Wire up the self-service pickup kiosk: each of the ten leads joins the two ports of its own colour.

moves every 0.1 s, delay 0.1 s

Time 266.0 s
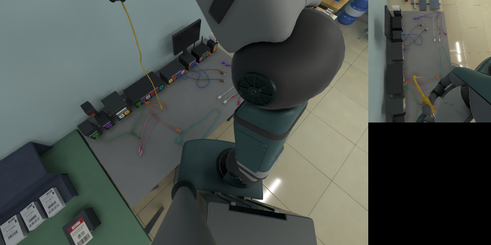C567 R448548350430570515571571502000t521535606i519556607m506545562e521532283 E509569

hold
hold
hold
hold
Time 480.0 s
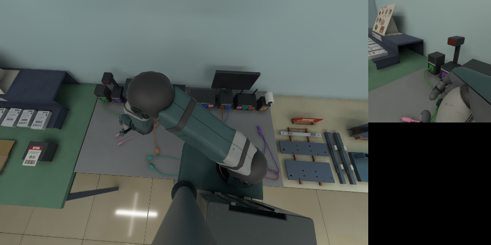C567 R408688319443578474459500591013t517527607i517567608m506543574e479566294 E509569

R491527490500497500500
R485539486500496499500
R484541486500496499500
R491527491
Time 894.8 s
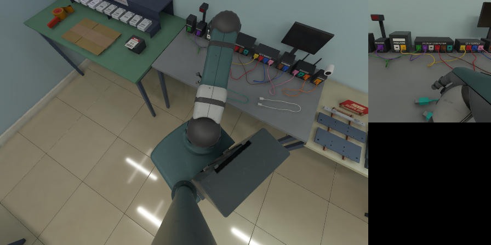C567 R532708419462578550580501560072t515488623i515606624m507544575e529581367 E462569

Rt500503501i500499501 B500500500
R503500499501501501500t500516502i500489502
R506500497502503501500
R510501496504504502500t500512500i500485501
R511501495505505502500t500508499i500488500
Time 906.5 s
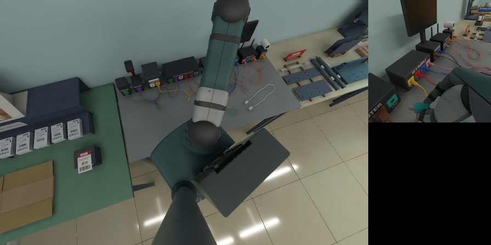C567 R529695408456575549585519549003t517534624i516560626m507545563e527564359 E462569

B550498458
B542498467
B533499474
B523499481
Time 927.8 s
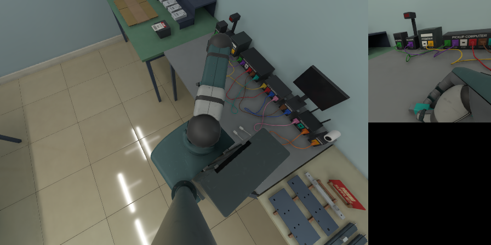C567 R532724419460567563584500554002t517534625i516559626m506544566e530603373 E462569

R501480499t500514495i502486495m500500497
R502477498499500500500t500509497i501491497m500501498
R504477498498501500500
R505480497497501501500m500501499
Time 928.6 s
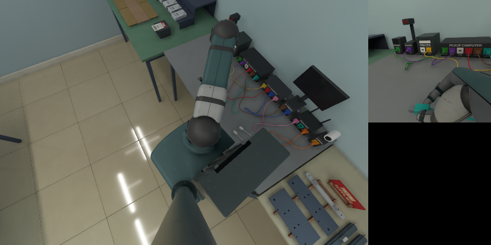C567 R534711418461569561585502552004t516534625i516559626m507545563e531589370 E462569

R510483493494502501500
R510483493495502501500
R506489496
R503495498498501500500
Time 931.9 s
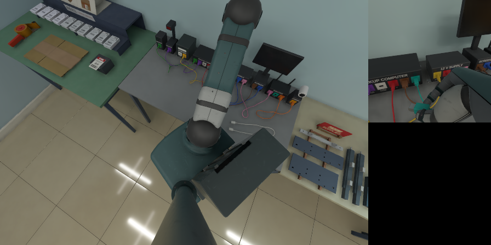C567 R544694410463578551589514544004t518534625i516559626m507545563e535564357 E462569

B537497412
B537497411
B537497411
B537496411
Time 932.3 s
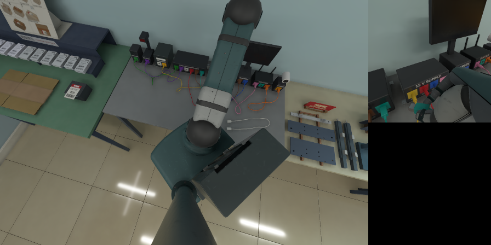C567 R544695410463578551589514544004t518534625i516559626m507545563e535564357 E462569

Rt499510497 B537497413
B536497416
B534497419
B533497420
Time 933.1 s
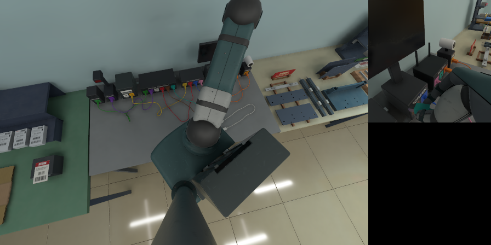C567 R544695410463578550589514544004t517534624i516559626m507545563e535564356 E462569

B524498445
B521498449
R500500500 B519498454
B516498461
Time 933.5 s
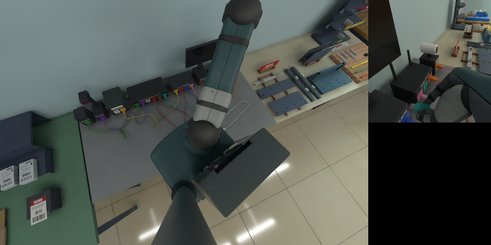C567 R544695410463578550589514544004t517534624i516559626m507545563e535564357 E462569

B513498468
B511499475
R500499499 B508499481
B505499487
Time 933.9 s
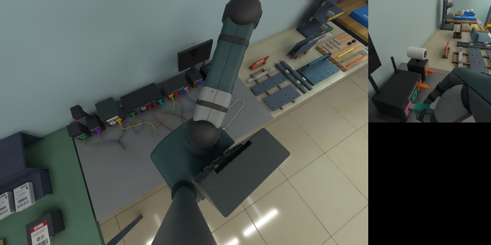C567 R544695410463578550589514544004t517534624i516559626m507545563e535565357 E462569

R499500500
hold
hold
hold
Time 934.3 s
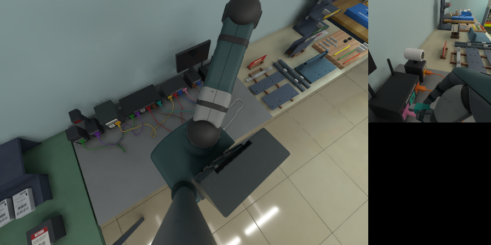C567 R544695410462578550589514544004t517534624i516559626m507545563e535565357 E462569

hold
hold
hold
hold
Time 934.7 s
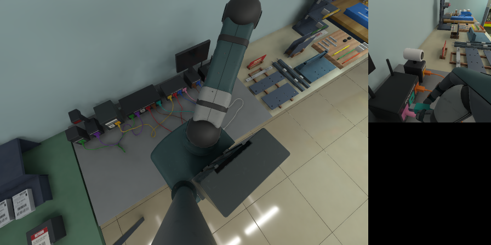C567 R544695410462578551589514544004t517534624i516559626m507545563e535565357 E462569

R503503501501501500500 B500500500
R506507501502501499500
R509510502503501498500
R512512502504502498500
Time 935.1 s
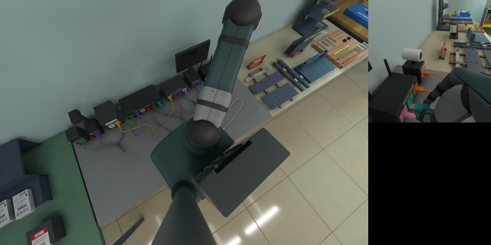C567 R545696411464577552589513543004t517534624i516559626m507545563e536566358 E462569

R514514502505503498500
R514515502505503498500
R509510502
R505505501502501499500
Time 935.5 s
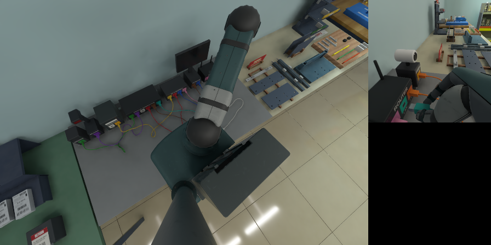C567 R550702412467575558591508541004t517534624i516559626m507545563e539574361 E462569

R506505501502501498500
R510511501503502498500
R512513502504502498500t498510497i501490497
R511512502504502498500
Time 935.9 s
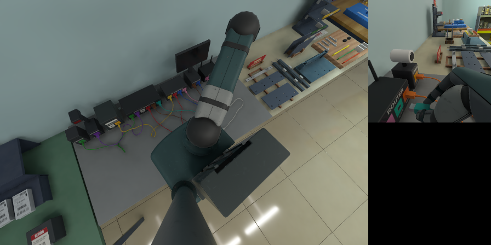C567 R554705413470573561592505540004t517534624i516559626m507545563e542579362 E462569

R507507501
R504503501502501499500
R503506503
R503511507502500499500
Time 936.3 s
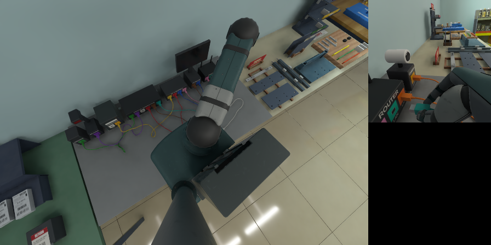C567 R556708414472571564592501538003t516534624i516559626m507545562e544584364 E462569

R499514512502499499500
R495514515501498499500
R493512515500497499500
R493510514
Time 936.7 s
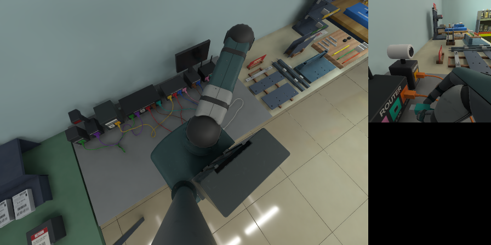C567 R556713419471570565591500541003t516534624i516559626m507545562e544590366 E462569

R495506508500499500500
hold
R500500500500500500500
hold
R500500500t501509497
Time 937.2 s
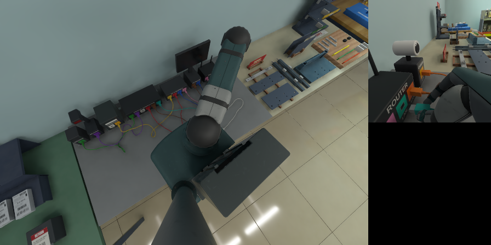C567 R554715422470570565591500542003t516534624i516559626m507545562e542593367 E462569

hold
hold
hold
R499500501501500500500t500512497i502488496
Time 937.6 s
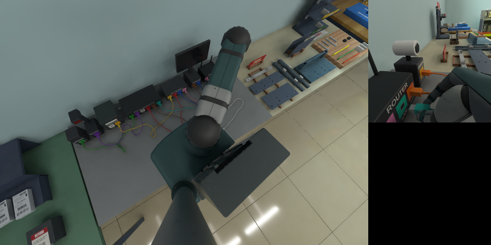C567 R554715422470570565591500542004t516534624i516559626m507545562e542593367 E462569

R499500502502500500500t501516495i503485494
R499501503502500500500i503484494
R499501503502500500500
R498501504503500500500
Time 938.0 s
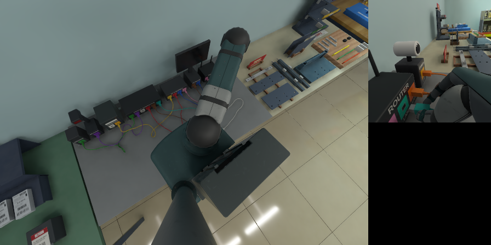C567 R554716423470569566591499542003t516534624i516558626m507545562e542594368 E462569

R498500504503500500500
R499500503502500500500
R499500503502500500500
R498500503
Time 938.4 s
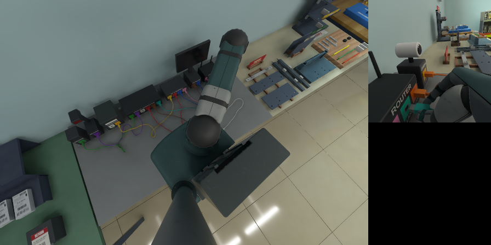C567 R553716424470567568591497542003t516534624i516558626m507545562e541596368 E462569

R498500503
R498500503
R498500503500499500500
R498500502
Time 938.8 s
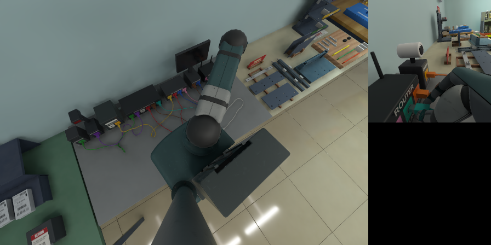C567 R552716425470566569590497542003t516534624i516558626m507545562e541597368 E462569

R498499501
R500500501
hold
R500501502
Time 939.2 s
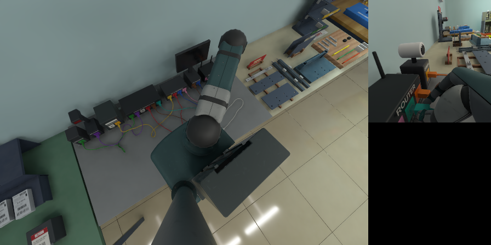C567 R552716426470566569590497543003t516534624i516558626m507545562e540597369 E462569

R499500502
R498499502
R498499502
R499500502
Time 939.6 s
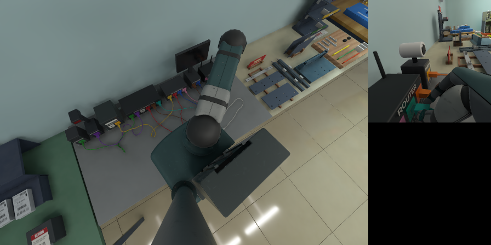C567 R551716426469566569590497543003t516534624i516558626m507545562e540597369 E462569

hold
Rt502520493i503481493
Rt503523491i504478491
Rt503528489i504474488
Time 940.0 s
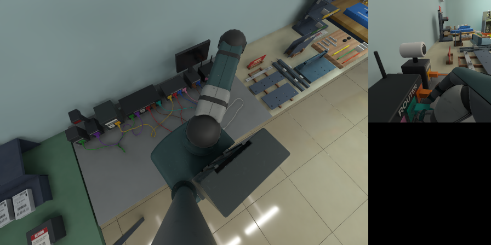C567 R551716427469566569590497543003t516534624i516558626m507545562e540597369 E462569

R499500501t503526489i505475489
R499500502500500500500t503527489i505474488
Rt504530486i506471485
R499501503500499500500t504533484i507468483
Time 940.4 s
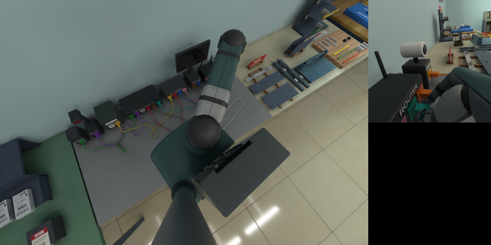C567 R551716427469566569590497543002t516535624i516558626m507545562e540597369 E462569

R498501504
R497501505
R497500506500499500500t504532485
R497500506
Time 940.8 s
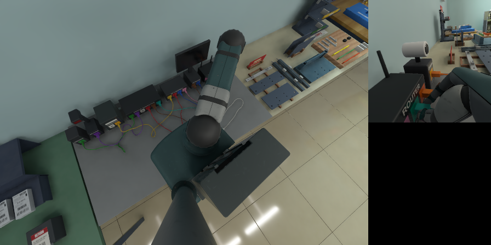C567 R550716428468566568590497544002t516535624i516558626m507545562e539597369 E462569

R497500506
R498501507
R498501507
hold
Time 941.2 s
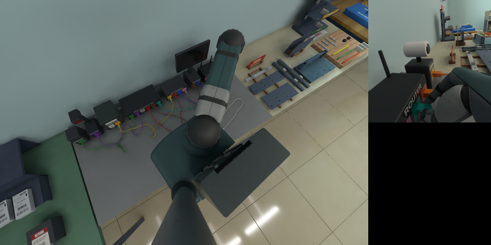C567 R550716429468566568589497545002t515535624i516558626m507545562e539597370 E462569

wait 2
R501501501
R502501498t506525490i505475489
Rt501509497i501491497
R501501500t499499500i500501500
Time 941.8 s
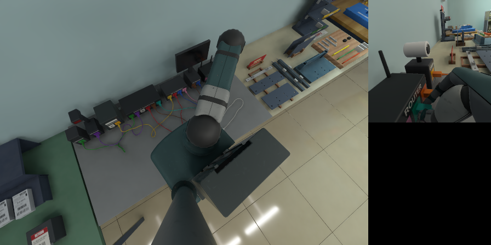C567 R550716428468566568589497545002t515535624i516558626m507545562e539597369 E462569

R500501501500500500500t499497500i500503500
Rt499496500i499505500
R501498498t500494500i499506500m500499505
R503495495500501500500m500499504
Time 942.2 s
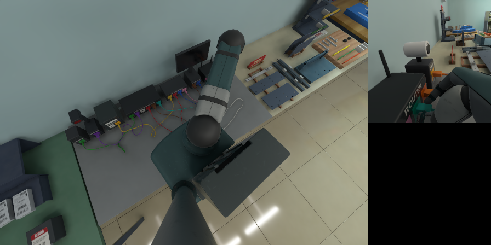C567 R550716428468566568589497545007t514532624i515562626m507545562e539597369 E462569

R504493492t501498500i500501500m500499507
R504492491500501500500
R505489489500502500500m500500504
R506486487500502500500m500501503
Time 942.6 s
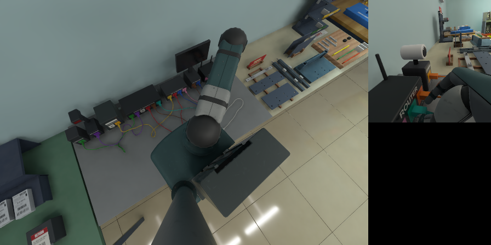C567 R551714426469566569590497543012t515528624i515566626m507544569e540594368 E462569

R507486485500503500500m500500502
R507487487m499500502
R506489488500502500500m499500502
R504491491500502500500m500500502
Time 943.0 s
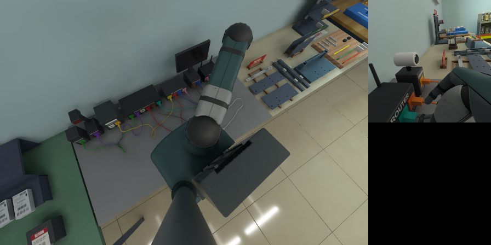C567 R554708420472566570592497540012t515528624i515565626m506544572e542589366 E462569

R502495494
R501498498
hold
hold
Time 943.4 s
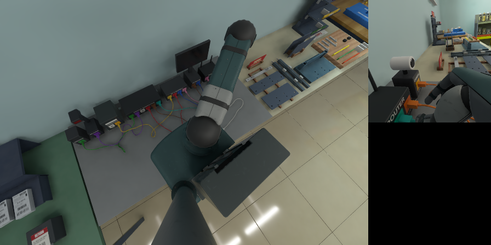C567 R556706418473566570592497539012t515528624i515565626m507544574e543586365 E462569

R493495492497501504500t500497500i500503499
R486489484493501507500
R481485478490501509500i500503500
R478485475489502511500
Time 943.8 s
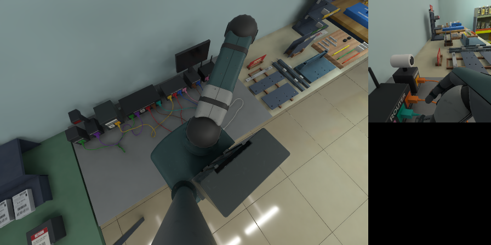C567 R552703413469568566593505538015t515525624i515568625m507544574e542582363 E462569

R474486472487503513500
R472488469485503513500
R471491469484502512500
R473495472485502511500
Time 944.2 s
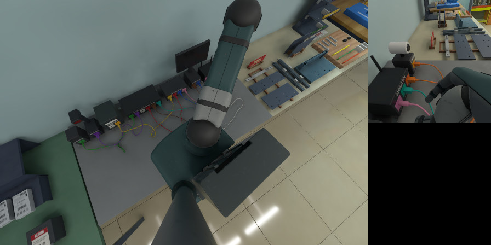C567 R543698403461573557591525532016t515525624i515569626m507544574e536567358 E462569

R483498483490502507500
R491500492495501503500
R489500489493501504500
R480500479489502507500
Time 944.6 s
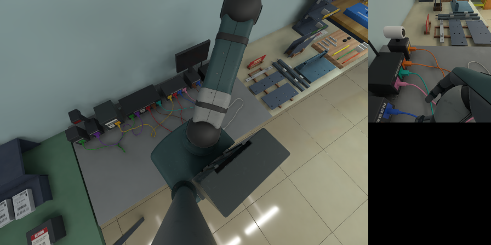C567 R535697394454576546589539524016t515525624i515569626m507544574e532560354 E462569

R473499471484502509500
R470500468482502509500
R472500470483502507500
R475500474485502506500
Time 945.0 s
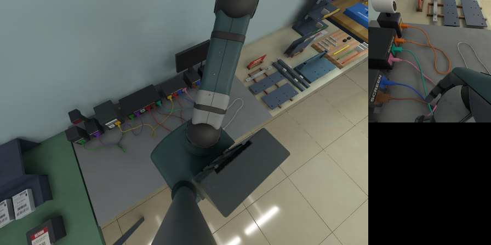C567 R526697383447578533585552513016t515525624i515569626m507544574e527555351 E462569

R478499478486501505500
R481499481488501503500
R489500489493500502500
R495500496
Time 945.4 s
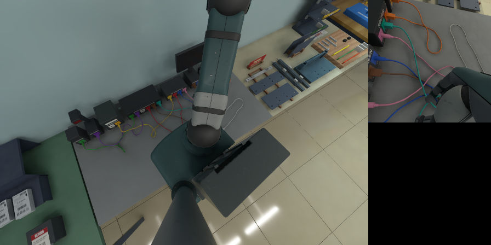C567 R516697372442579518581559499016t515525624i515569626m507544574e521551349 E462569

R499500500
hold
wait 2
B498500498
B491500494
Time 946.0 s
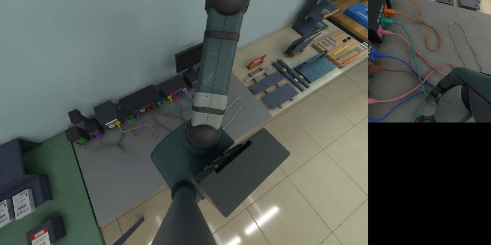C567 R515697372442579517581559499016t515525624i515569626m507544574e520551349 E462569

B482500486
B471501478
B462501470
B453502464
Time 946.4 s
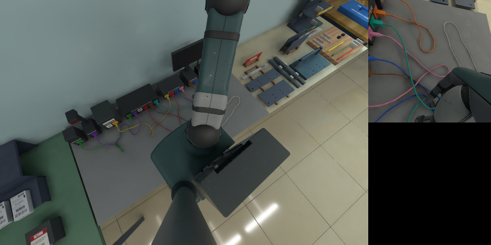C567 R515697372442580517581559499016t515525624i515569626m507544574e521551349 E462569

R501499499 B446502459
B439503454
B434503452
B431503449
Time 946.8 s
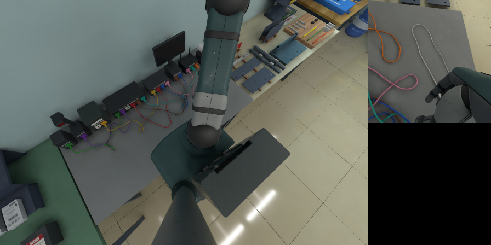C567 R515697372442579517581559499016t515525624i515569626m507544574e520551349 E462569

R500500500 B428504447
B427504445
B427504446
B429503449
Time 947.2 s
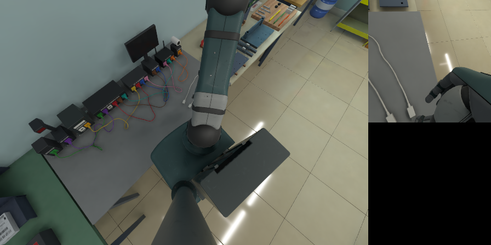C567 R515697372442579517581559499016t515525624i515569626m507544574e520551349 E462569

B433503451
B437503454
B443503457
B450502463
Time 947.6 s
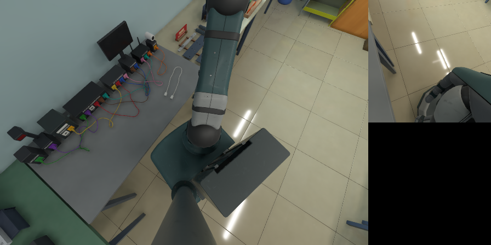C567 R515697372442579517581559499016t515525624i515569626m507544574e520551349 E462569

B459502470
B467501477
B477501484
R499500500 B487501492
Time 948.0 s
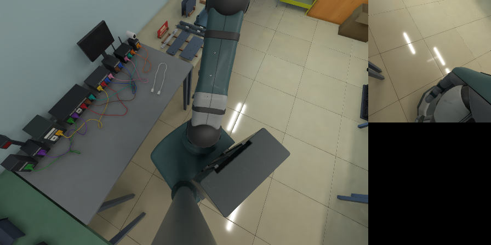C567 R515697372442579518581559499016t515525624i515569626m507544574e520551349 E462569

hold
hold
hold
hold
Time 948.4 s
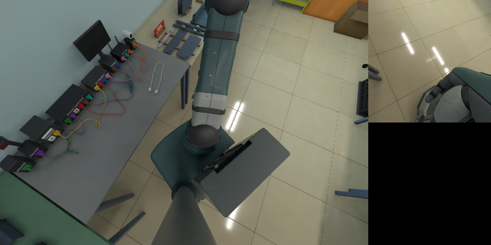C567 R515697372442579517581559499016t515525624i515569626m507544574e520551349 E462569

hold
hold
hold
B502500499
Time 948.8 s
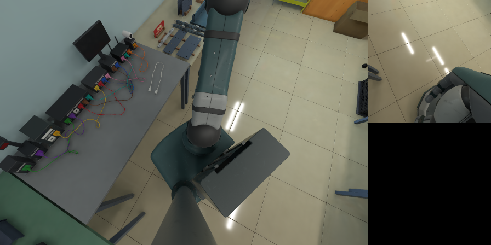C567 R515697372442579517581559499016t515525624i515569626m507544574e520551349 E462569

B509500497
B519500492
B530500485
B541499477
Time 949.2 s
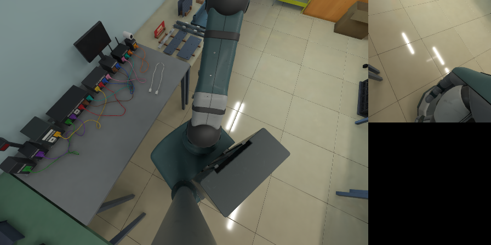C567 R515697372442579518581559499016t515525624i515569626m507544574e520551350 E462569

B550498473
B558498471
B564498470
B568497469
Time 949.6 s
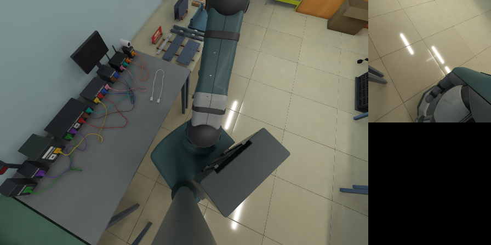C567 R515697372442579518581559499016t515525624i515569626m507544574e519551352 E462569

B570497467
R501500500 B572497468
B571497470
B568497471
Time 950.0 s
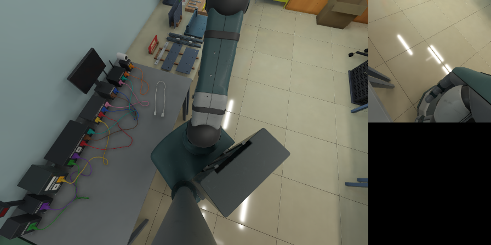C567 R515697372442579517581559499016t515525624i515569626m507544574e520551349 E462569

B563498474
B557498478
B550498481
B540499484
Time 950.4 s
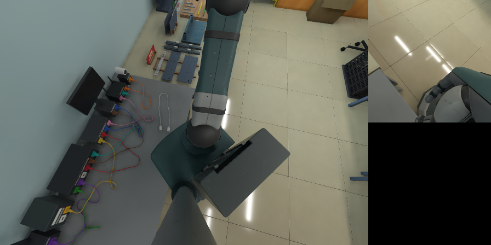C567 R515697372442579517581559499016t515525624i515569626m507544574e520551349 E462569

B530499490
B519499493
hold
hold
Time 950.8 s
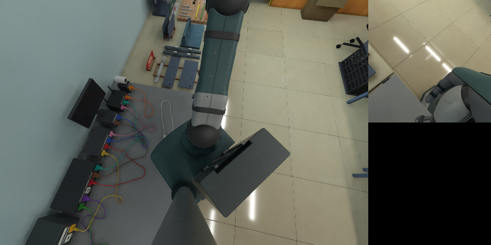C567 R515697371442580517581559499016t515525624i515569626m507544574e521551349 E462569

hold
hold
hold
B500500500 E502500
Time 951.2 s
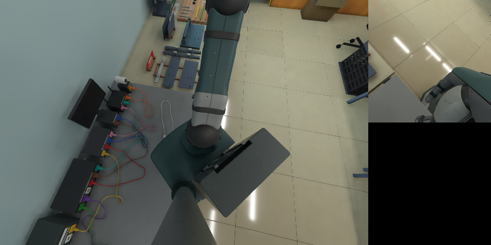C567 R515697372442579517581559499016t515525624i515569626m507544574e520551349 E462569

E514500
E538500
E570500
E603500
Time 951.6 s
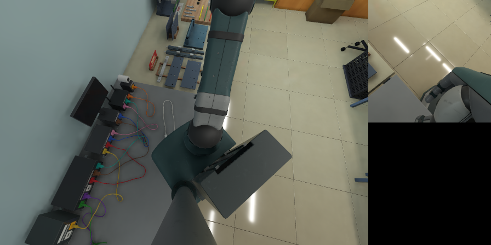C567 R518697371442579519581559497016t515525624i515569626m507544574e523551348 E464569

E631500
E651500
E663500
E666500
